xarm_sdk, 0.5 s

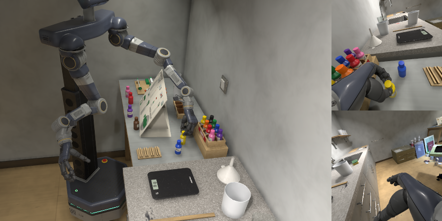R 358 -561 141, 76 7 -64, 9 -100 0, 96, tips 15 -12 123, 21 106 124, 4 106 125, -13 107 122, -28 104 102. L 647 -2 83, -20 -33 -93, -86 51 0, 16, tips 14 -31 124, 24 -61 126, 6 -63 125, -10 -40 61, -21 -40 56. Base. Camera 1037 -1272 1067, -32 78 -54, 91 41 6
right.set_servo_cartesian([358.3, -560.6, 140.7, 180.0, -50.0, 5.1])
right.set_gripper_position(850)
right.move_thumb(15.0, -12.1, 123.1)
right.move_index(21.1, 105.7, 124.2)
right.move_middle(4.0, 106.3, 125.3)
right.move_ring(-12.5, 106.7, 121.6)
right.move_little(-28.1, 104.4, 102.2)
left.set_servo_cartesian([647.4, -2.4, 82.7, 180.0, -22.3, -121.0])
left.set_gripper_position(140)
left.move_thumb(14.1, -31.3, 124.5)
left.move_index(24.2, -61.2, 126.3)
left.move_middle(6.1, -62.9, 125.1)
left.move_ring(-9.7, -40.3, 61.4)
left.move_little(-21.1, -39.8, 55.9)
base.move(0.0, 0.0, 0.0)

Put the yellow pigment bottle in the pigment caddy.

right.set_servo_cartesian([358.5, -560.6, 140.5, 180.0, -50.0, 5.1])
right.move_thumb(14.9, -12.0, 123.1)
left.set_servo_cartesian([643.3, 2.9, 106.1, 179.9, -22.3, -121.2])
left.set_gripper_position(6)
left.move_thumb(17.1, -44.8, 120.5)
left.move_index(22.3, -52.9, 123.6)
left.move_middle(5.9, -56.8, 123.0)
left.move_ring(-9.7, -40.8, 58.0)
left.move_little(-21.3, -40.9, 52.5)
base.move(0.1, 0.0, 0.0)
